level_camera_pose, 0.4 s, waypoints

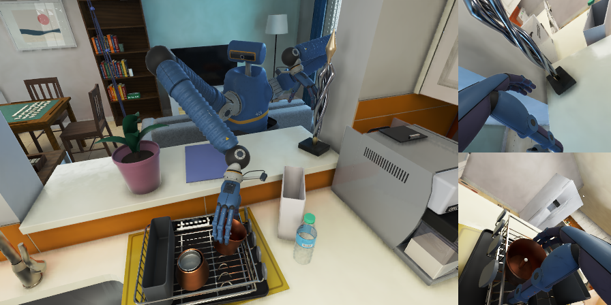R -18 616 533, -8 96 -27, -28 -28 -92, 116, tips 15 -24 140, 23 109 142, 6 109 142, -10 109 138. L 347 426 1144, 0 100 0, -68 0 73, 116, tips 15 27 139, 23 -111 142, 6 -111 142, -10 -112 137. Camera 755, -2 52 85, 100 4 0
R496654383492596473472472408116t500500500i500500500m500500500r500500500 L587606536500600500432500573116t500500500i500500500m500500500r500500500

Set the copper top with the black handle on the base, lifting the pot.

R496655383485595473472470409116t500498500r500502500
